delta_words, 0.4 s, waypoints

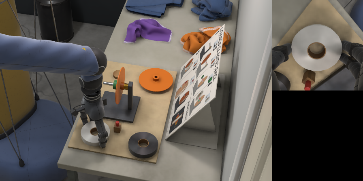R -133 1284 1100, 0 100 0, -46 0 89, 102, tips 0 -66 177, 15 58 178, -15 60 178. Base. Camera 2097, 1 70 72, 100 -1 0

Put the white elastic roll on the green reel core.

R up 3 tipaway 0 close 19t500528498i500478498m500476498 B500500500
